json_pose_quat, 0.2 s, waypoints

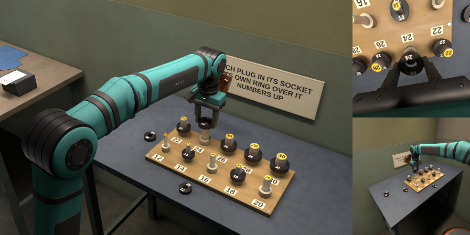R 738 -91 91, 0 0 -100, 6 100 0, 52. Camera -194 -516 830, 71 41 -58, 50 -86 0
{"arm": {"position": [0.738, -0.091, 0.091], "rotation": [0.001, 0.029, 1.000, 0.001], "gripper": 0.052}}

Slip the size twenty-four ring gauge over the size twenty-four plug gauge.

{"arm": {"position": [0.738, -0.091, 0.083], "gripper": 0.047}}
